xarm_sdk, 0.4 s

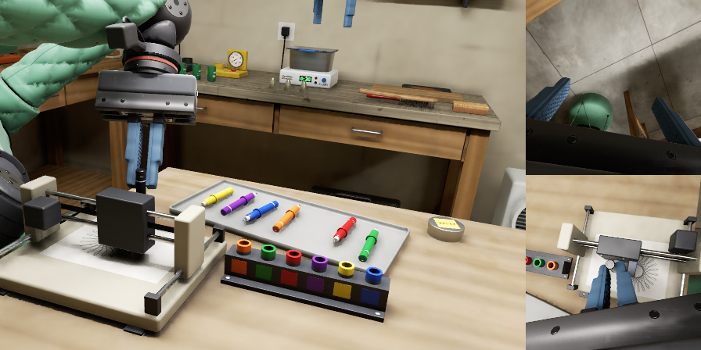R 226 -560 102, -26 -48 -84, -88 48 0, 10. L 900 -73 270, 0 0 -100, 0 -100 0, 110. Camera 59 -1056 297, 53 78 -34, 84 -54 7
right.set_servo_cartesian([226.5, -560.3, 102.4, 179.9, -33.1, -118.8])
right.set_gripper_position(75)
left.set_servo_cartesian([900.0, -72.7, 270.4, -179.9, 0.1, 0.0])
left.set_gripper_position(850)

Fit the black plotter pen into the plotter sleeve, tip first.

right.set_servo_cartesian([226.3, -560.3, 97.0, 179.9, -33.0, -118.8])
right.set_gripper_position(0)
left.set_servo_cartesian([899.7, -72.5, 270.6, -179.9, 0.1, 0.0])
